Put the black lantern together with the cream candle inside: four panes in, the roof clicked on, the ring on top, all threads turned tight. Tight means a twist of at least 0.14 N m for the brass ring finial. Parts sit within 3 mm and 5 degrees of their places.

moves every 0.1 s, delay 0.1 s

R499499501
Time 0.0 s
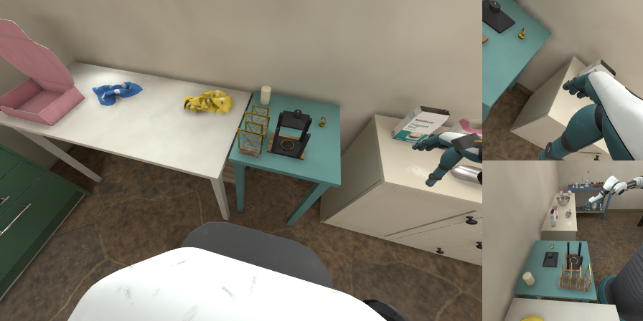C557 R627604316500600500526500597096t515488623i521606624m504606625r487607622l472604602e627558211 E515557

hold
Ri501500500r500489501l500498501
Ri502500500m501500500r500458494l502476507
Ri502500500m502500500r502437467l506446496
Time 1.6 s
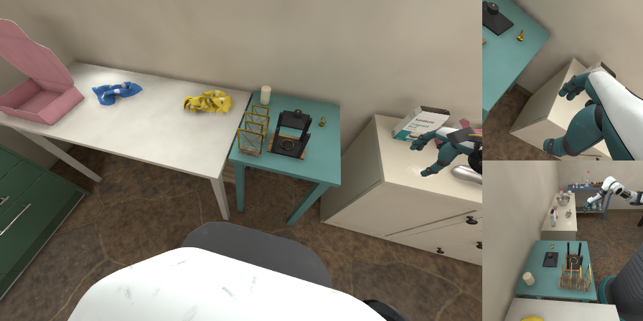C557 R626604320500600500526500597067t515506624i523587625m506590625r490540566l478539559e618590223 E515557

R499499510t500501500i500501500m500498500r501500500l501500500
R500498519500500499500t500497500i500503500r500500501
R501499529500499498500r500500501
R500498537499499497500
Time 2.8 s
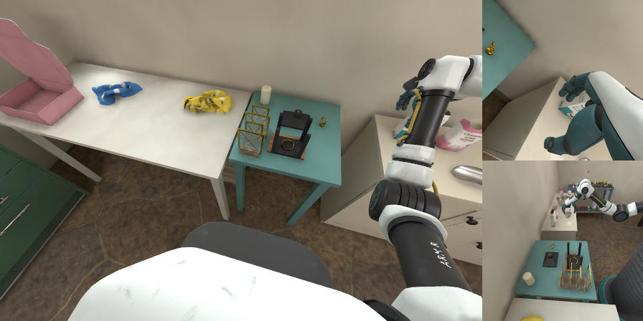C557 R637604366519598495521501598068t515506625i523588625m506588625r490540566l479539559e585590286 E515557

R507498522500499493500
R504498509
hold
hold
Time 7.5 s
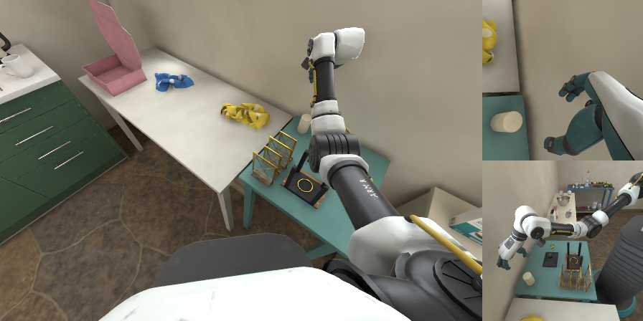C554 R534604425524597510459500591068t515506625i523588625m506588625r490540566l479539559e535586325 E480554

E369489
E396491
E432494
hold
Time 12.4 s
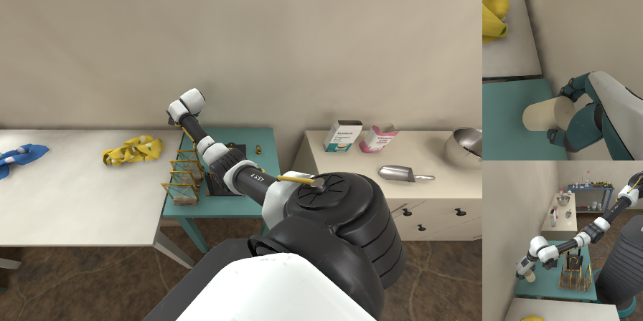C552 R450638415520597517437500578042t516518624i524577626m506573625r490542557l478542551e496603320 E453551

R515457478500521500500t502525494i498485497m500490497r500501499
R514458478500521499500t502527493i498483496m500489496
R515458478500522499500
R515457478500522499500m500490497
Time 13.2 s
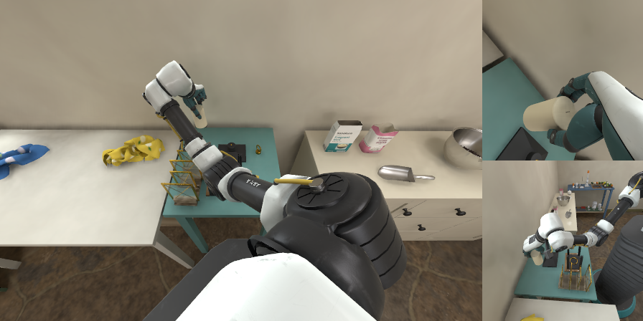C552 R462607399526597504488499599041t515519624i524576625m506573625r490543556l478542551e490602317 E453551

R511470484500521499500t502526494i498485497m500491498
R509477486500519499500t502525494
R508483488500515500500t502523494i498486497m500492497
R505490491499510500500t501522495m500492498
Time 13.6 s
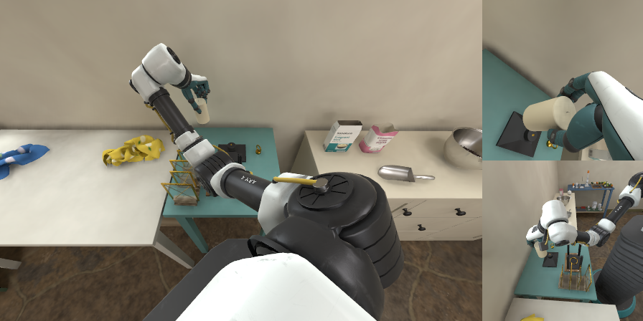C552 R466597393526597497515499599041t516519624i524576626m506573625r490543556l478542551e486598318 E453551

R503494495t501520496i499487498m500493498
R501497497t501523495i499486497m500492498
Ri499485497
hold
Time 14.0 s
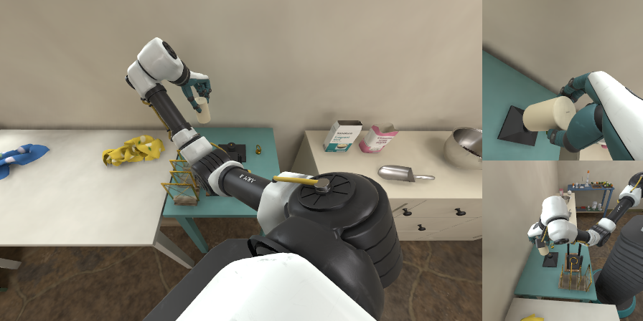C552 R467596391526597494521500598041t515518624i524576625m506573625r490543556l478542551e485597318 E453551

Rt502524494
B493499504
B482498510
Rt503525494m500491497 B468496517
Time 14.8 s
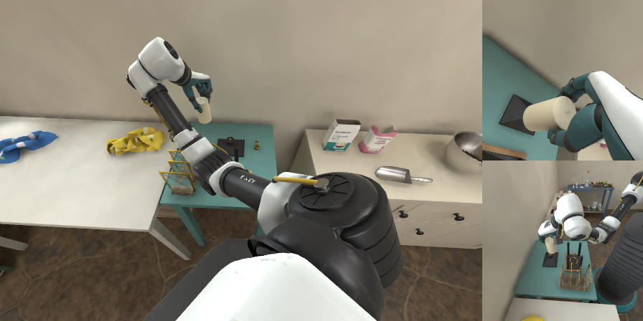C552 R469596390526596494521500598041t515519624i523576626m506573625r490543556l478542551e488598315 E453551

B435490534
B437491533
B443492530
B451493526
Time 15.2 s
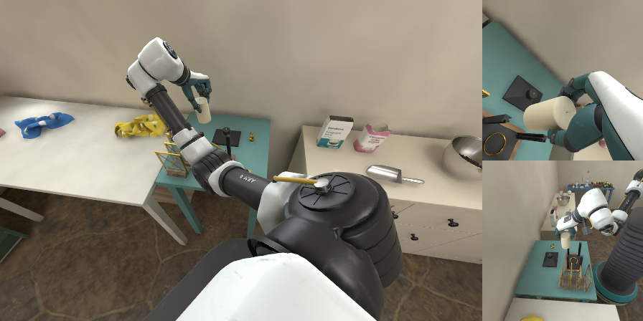C552 R467596392526596494521500598041t515519624i523577626m505573625r490543556l478542551e486597317 E453551

B461494520
B474496513
B488498506
Rt502525494m501491498
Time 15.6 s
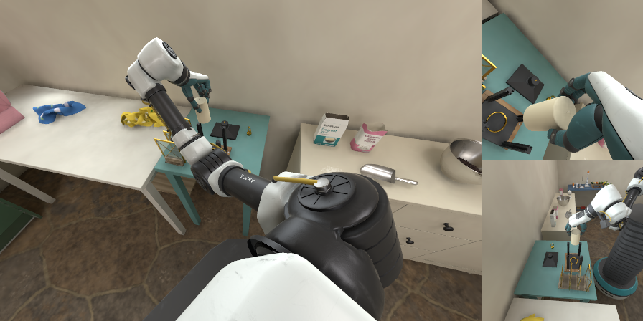C552 R467595392525597495521500598041t515519624i523576626m505573625r490543556l478542551e483597319 E453551

hold
hold
hold
hold
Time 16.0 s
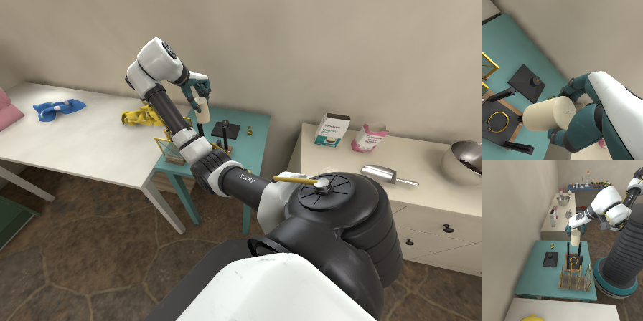C552 R468596391526596494521500598041t515519624i524576626m506573625r490543556l478542551e486597318 E453551

Rt501524494i499485497m500491497
hold
hold
hold
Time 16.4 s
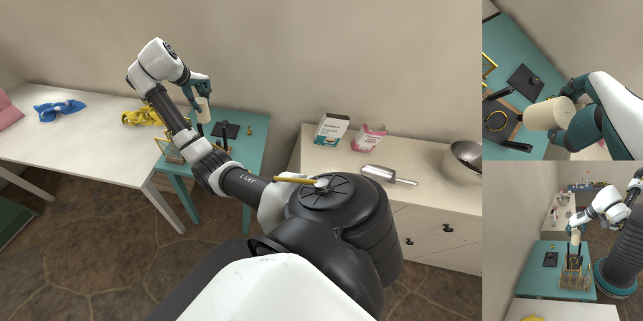C552 R467596391526596494521500598041t515519624i524576626m506573625r490543556l478542551e485597318 E453551

hold
R501509498
R501523498t502523495m500492498
R501539498
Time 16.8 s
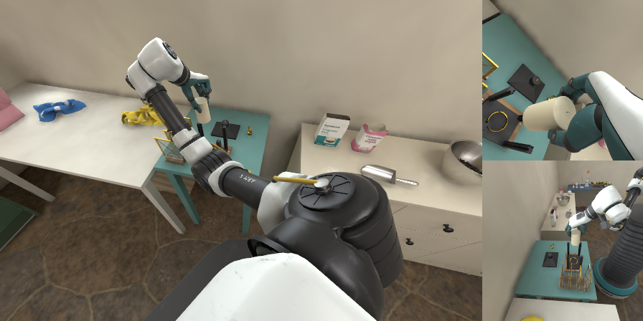C552 R468600391526596494521500598041t515519624i525576626m506573625r490543556l478542551e486599317 E453551

R501546499
R501548499
R501543499
R500534498
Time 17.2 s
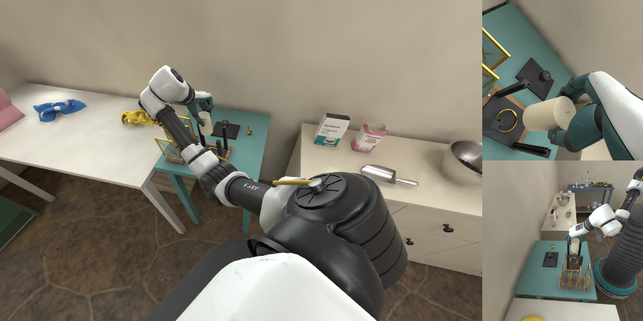C552 R468619391526596494521500598041t515519624i525576625m506573625r490543556l478542551e491608312 E453551

R500524498
R499512498
R500504498
Rt503523495i497485497
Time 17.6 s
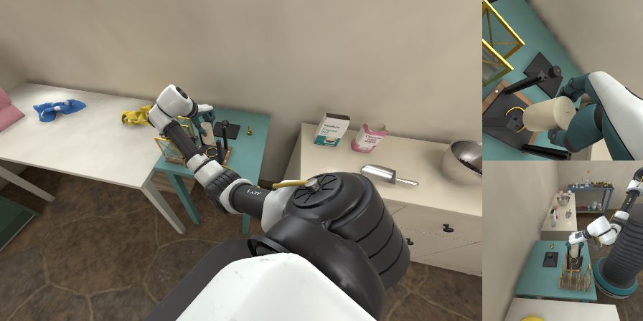C552 R468626391526596494521500598041t515518624i525576625m506573625r490543556l478542551e493610310 E453551

hold
R500497499
R502501499501500501500
R506509498501500503500t503525494m500491498
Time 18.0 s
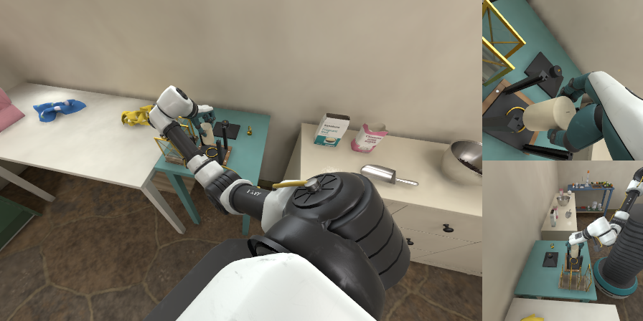C552 R468626391525597495521500598041t515518624i523576625m506573625r490543556l478542551e493610310 E453551

R508519497501500504500
R507527497501500504500
R503529498501500503500
R501529498
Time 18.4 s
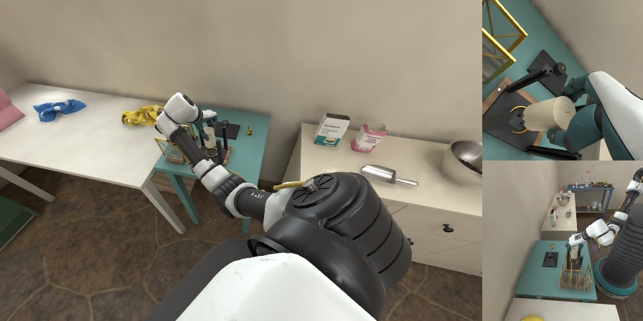C552 R470634391521598496521500598041t516518624i523576625m506573625r490543556l478542551e499615307 E453551

R500525498t501524495m500492498
R500521498
R500515499
R500510499
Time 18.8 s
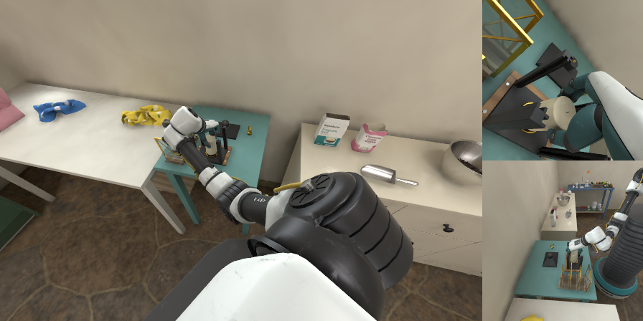C552 R470644391520598496521500598041t516518625i523576625m506573625r490543556l478542551e501617305 E453551

R500506498t501522495i499486497m501493498
hold
Rt501521495
hold
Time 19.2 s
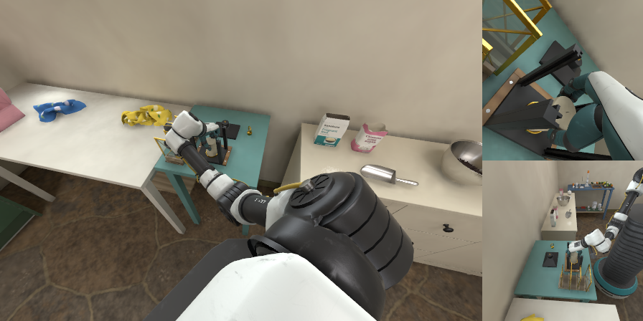C552 R470647391520598496521500598041t515518624i524576625m506573625r490543556l478542551e501617305 E453551

R500500499t501523495
R500498499t502525494i498484497m500491498
hold
hold
hold
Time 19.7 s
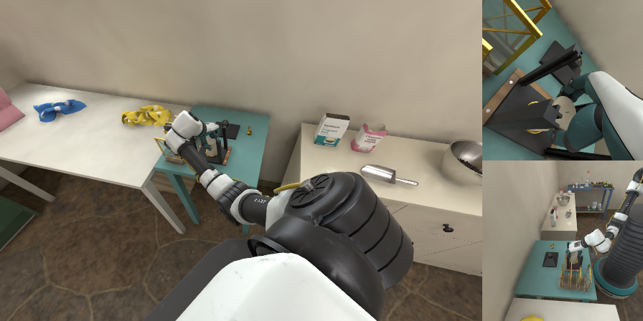C552 R470647391520598496521500598041t515518624i524576625m506573625r490543556l478542551e501617305 E453551

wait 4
Rt502524494i498485497m500492497
Rt501512498i499493499m500496499
R500500498t500499500i500501500m500501500
Rt500498500i500502500m500502500
Rt500496500i500504500m500504500
Rt500492500i500508500m500510500r500499502l500499502
R500498499t500493500r500499504l500499503
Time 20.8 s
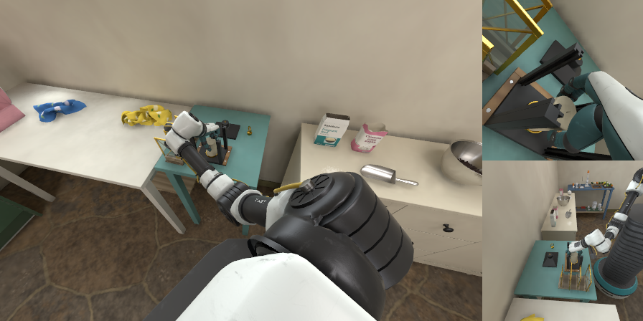C552 R470647391520598496521500598048t515515624i524580625m506576625r490543556l478542551e501618305 E453551

Rt500496500i499502500m500505500r500497505l501498506
Rt500499500r500499506l500499504
Rt500501500
Rr500501503l500500502
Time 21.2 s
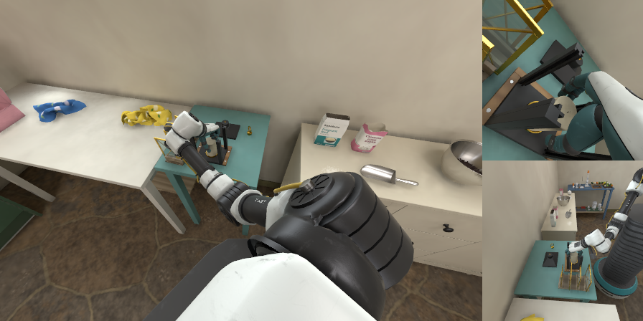C552 R470647391520598496521500598059t515509624i523583625m506583625r490540563l478540556e501617305 E453551

R500491499r500500502
R500481499r500500502
R500466499l501500501
R500456498t500501500i500499500m500499500r500500501l501499502
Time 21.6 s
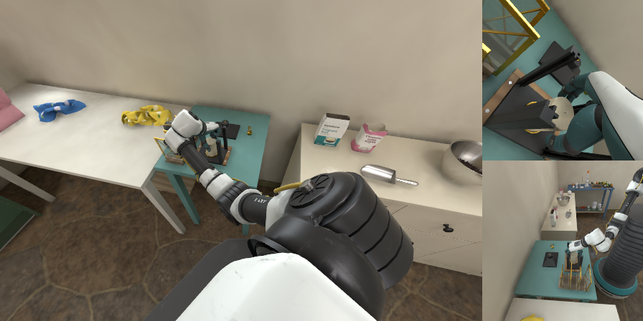C552 R470641391520598496521500598058t515510624i523583625m506583625r490540565l478540558e500617306 E453551

R498450498t500512500i500488500m500488500
R495454497501500499500
R484462495t500511500i500488500m500488500
R469471492501501498500t500510500m500495500
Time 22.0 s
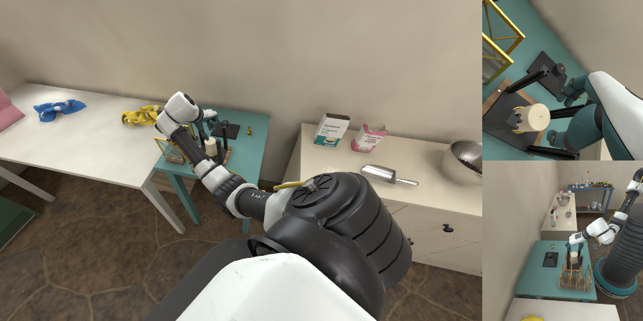C552 R469626391521598497521499598038t515520625i523573626m506573625r490540566l479539560e494612309 E453551

R455481489502501498500t500503500i500495500m500495500
R447490487502501497500t500504500i500496500m500496500
R445497486502500497500t500504499i500497499m500497499
R445500487502500498500t501516496i499492498m500493498r500500498l500501498
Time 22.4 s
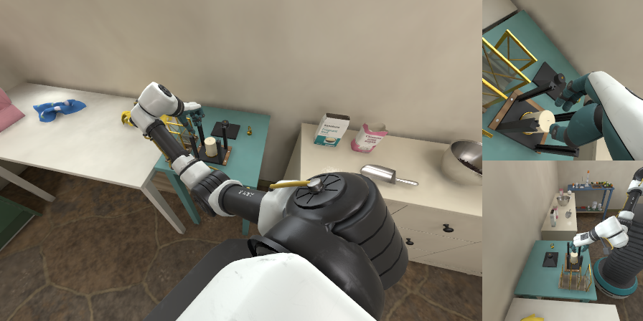C552 R452620387524597498522496597025t515526625i523566626m506566625r490540566l479539560e480603306 E453551

R448503488503501499500t501507498i500496499m500497499r500500499l500500499
R453505489503501499500t501512496i499494498m500494498r500500497l500500498
R464508490502500498500t499492502i501504501m500503501r500500501l500500501
R474511493501500499500
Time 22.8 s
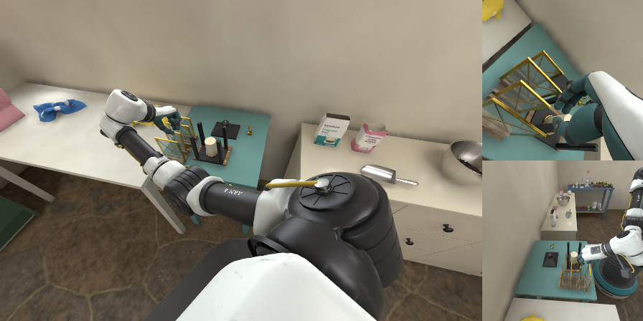C552 R431622383527596501523492597008t516538622i523560624m506561623r490540564l479539558e470593303 E453551

R486510495r500500502
Rt500496501
R499499499
R500498499501500500500
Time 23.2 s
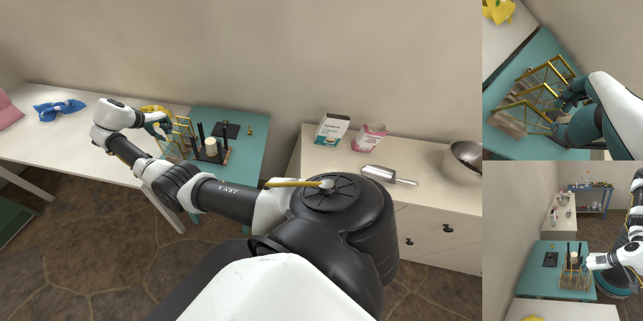C552 R428625382527596501523492597021t515529624i524565625m506565625r490540566l478539559e468591303 E453551

hold
hold
R500505497
R499512496t500506500i500496500m500496500
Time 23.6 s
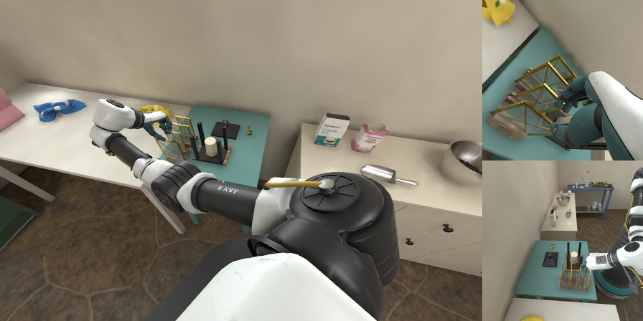C552 R427625382527596502523491597022t515528624i524565625m506565625r490540566l478539559e468591303 E453551

R500518498
R500518501i500496500m500496500
R501516502500501500500t500505500i500496500m500496500
R501512501t500504500i500496500m500496500
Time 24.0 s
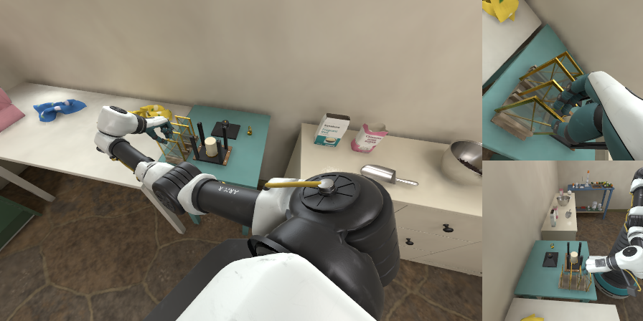C552 R427633382527596502523491597012t515534624i524561625m506561625r490540566l478539559e468591303 E453551

R501506500t500504500i500496500m500496500
Rt500504500i500496500m500496500
R500498499t500504500i500495500m500495500
Rt500505500i500495500m500495500
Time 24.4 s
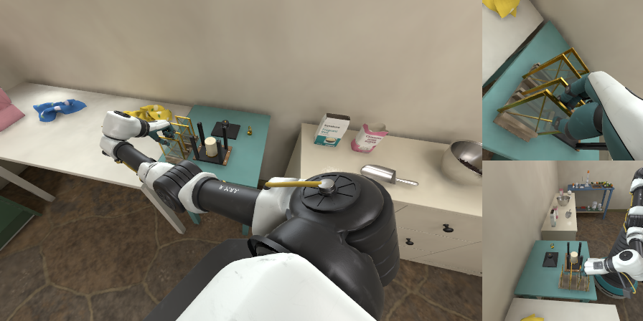C552 R428635383527596502524492597002t515538625i524556625m506556625r490540566l478539559e468591304 E453551

Rt500501500i500499500m500499500
Rt503522491i497491496m499491495r500500499l500500499
Rt506541475i495482490m498482488r500500497l501500497
Rt509550462i494474485m498475483
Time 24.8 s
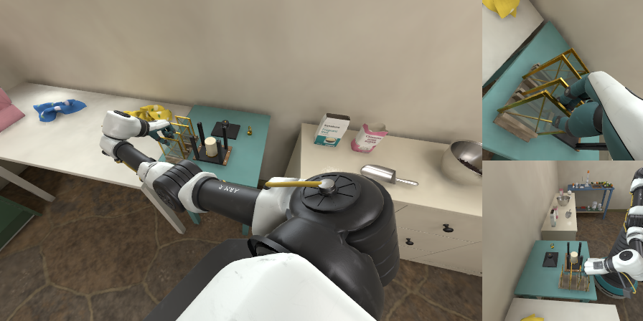C552 R427635383527596502524492597000t515540625i524554625m506554625r490540565l478539559e468591304 E453551

Ri494474485m498475483r500500497
Rt509548464i493473485m497474482r500500497l501500498
Rm498474482l500500498
R500497498r500500497l500500498
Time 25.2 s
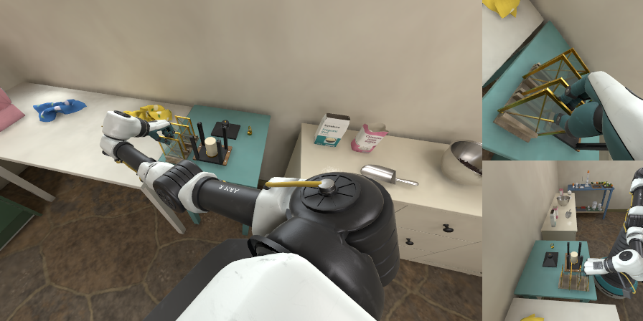C552 R428635383527596502524492597000t515542624i524554625m506554625r490540561l479539555e468591304 E453551

Rr500500497l500500498
R500497498
Ri493473484r500501498l500501498
hold
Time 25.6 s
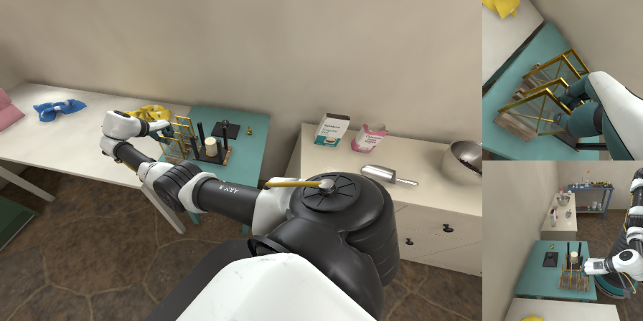C552 R427635383527596502524491597000t515542624i524554625m506554625r490541558l479540552e468591304 E453551

hold
R500485498r499501499l500501499
R500472498
R500455499
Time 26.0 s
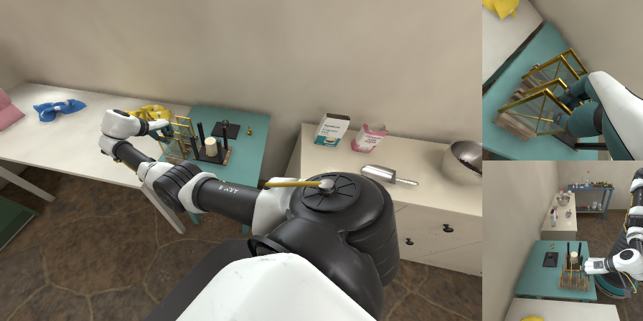C552 R427629382527596502524491597000t515542624i524554625m506554625r490542557l478541551e468591303 E453551

R500446498500499500500r500501499l500501499
R501438499
R502437499
R509438503
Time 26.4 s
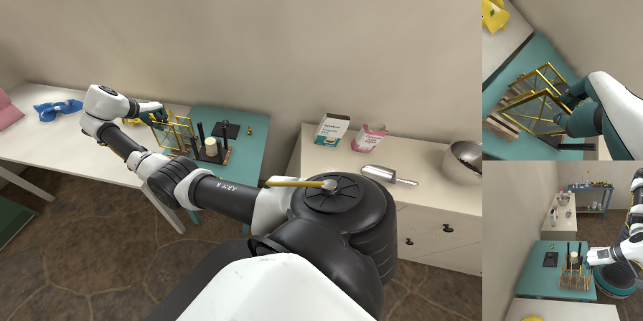C552 R428607383527596502523492597000t515542624i524554625m506554625r490542556l478542551e466586305 E453551

R517443506500499500500
R530454512
R541466516
R550480520
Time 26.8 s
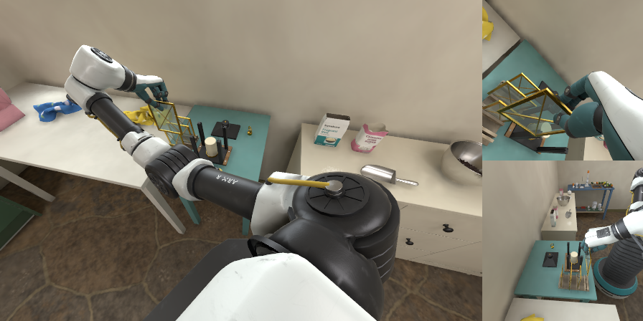C552 R440591388527596502522492597000t515542624i524554625m506554625r490542556l478542551e468583310 E453551

R554491522500499499500
R555500523
R554503522
R548505519t508547465r500501500
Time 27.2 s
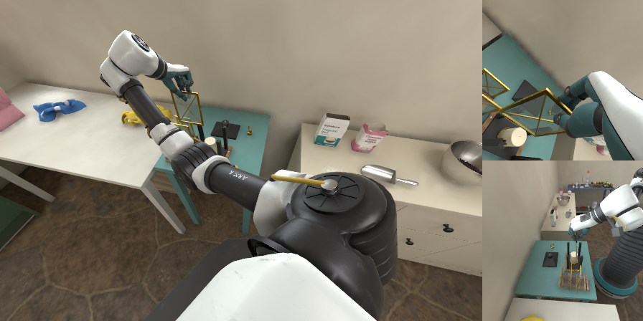C552 R458591396527596502521492597000t515542624i524554625m506554625r490542556l478542551e479590318 E453551

R541506516500499500500
R529508511
R519509507
R509506503501500499500
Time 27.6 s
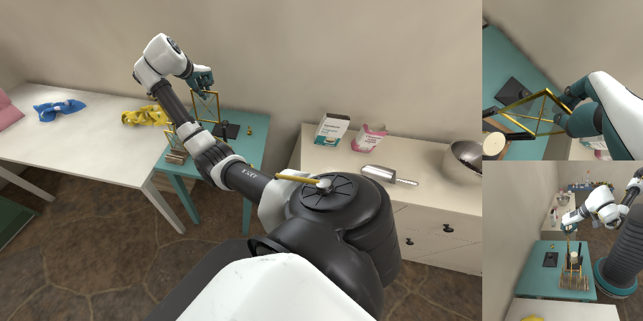C552 R471595402527596502520492598000t515542624i524554625m506554625r490543556l478542551e488595322 E453551

hold
hold
hold
hold
hold
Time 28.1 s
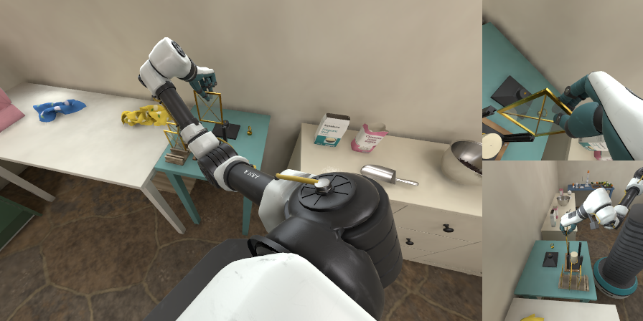C552 R472596402528596503520491598000t515542624i524554625m506554625r490543556l478542551e489596322 E453551

hold
R500498498
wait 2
R500499497501500501500
R500502496502500500500
R499504495504500500500
R499504495504500500500
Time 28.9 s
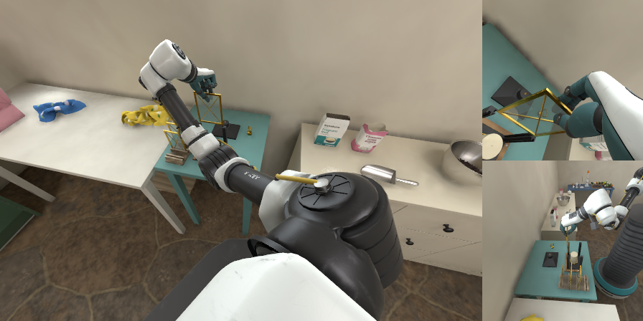C552 R471597402528596505520489597000t515542624i524554625m506554625r490543556l478542551e489598321 E453551

R499502496
R500502498
R500503499
R500504499
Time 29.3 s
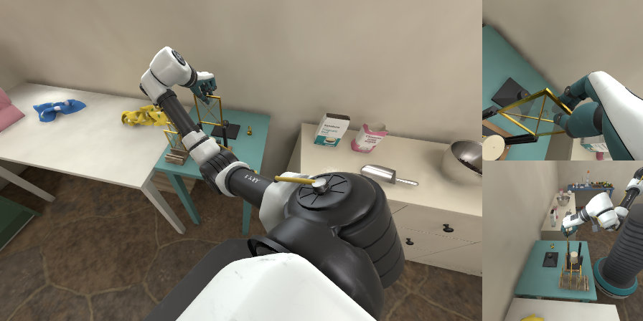C552 R471599401527596507520487597000t515542624i524554625m506554625r490543556l478542551e490600320 E453551

R500504498
R500504498
hold
hold
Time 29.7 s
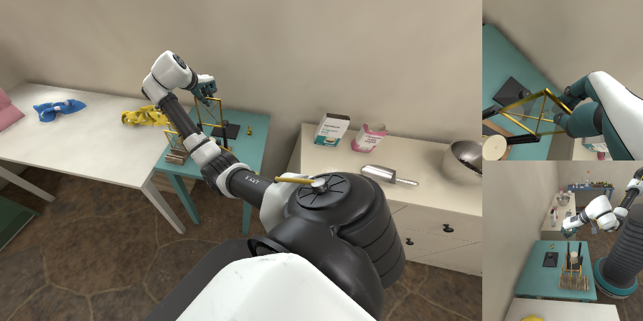C552 R471601401527596507520487597000t515542624i524554625m506554625r490543556l478542551e491601319 E453551

Rt508547466i493472484m497473481
hold
R500498498
R500504498
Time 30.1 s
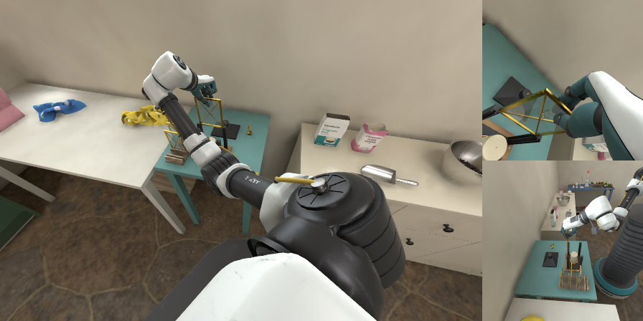C552 R471601401527596507520487597000t515542624i523554625m507554625r490543556l478542551e491601319 E453551

R500512498
R500523498
R500530498
R500535498
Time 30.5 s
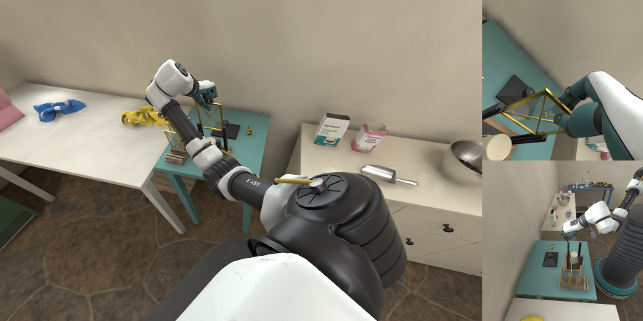C552 R471611401527596507520487597000t515542624i523554625m507554625r490543556l478542551e493605317 E453551

R500536499
R500536499
R500535498
R499531498
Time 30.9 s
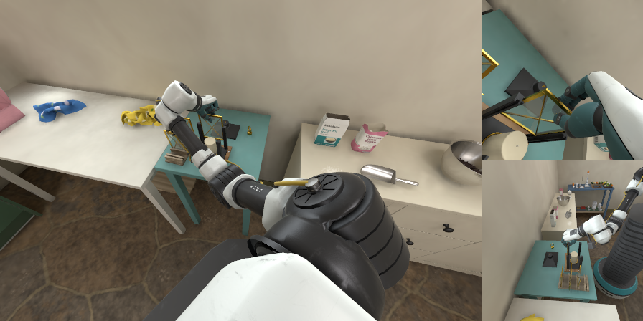C552 R471624401527596507520487597000t515542624i523554625m507554625r490543556l478542551e496610313 E453551

R499527498t506543472i494475486m497476483
R500519498t502522490i497488495m499488494
R500513498t500499500i500501500m500501500
R500507498t500498500i500503500m500502500
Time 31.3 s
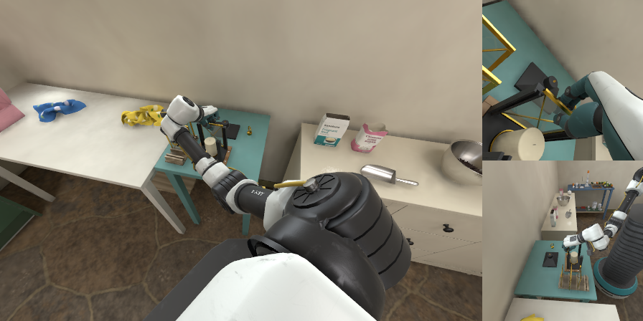C552 R471633401527596507520487597000t515541624i523555625m507555625r490543556l478542551e497612311 E453551

Rt500496500i500504500m500504500
Rt500491500i500508500m500508500r500499502l500499501
Rm499508500r500500504l501498505
Rt500495500i500502500m499503500r500499504l500498504
